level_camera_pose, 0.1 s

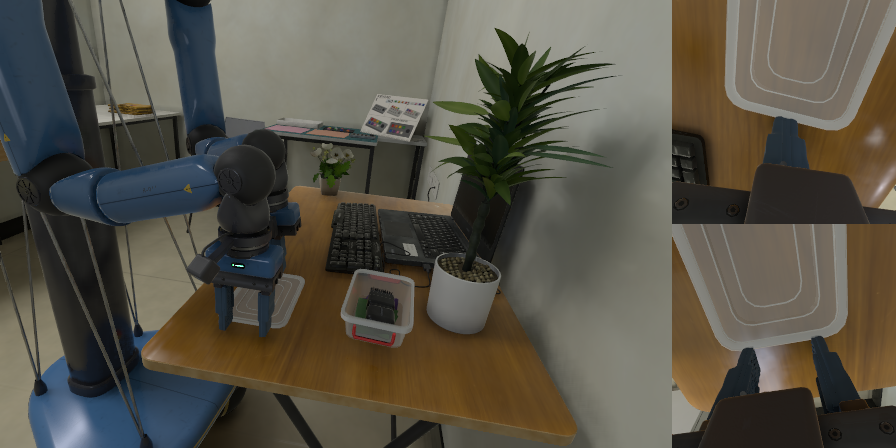R -106 341 426, -1 100 -2, 99 0 -14, 50. L -82 341 604, 15 99 -1, -98 15 13, 0. Base. Camera 1116, 3 38 93, 100 -9 0
R474585357499600498599500486050 L479585401515599499402515513000 B500500500

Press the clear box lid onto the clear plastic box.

R479580356500600499599500486050 L485580399515599498402515514000
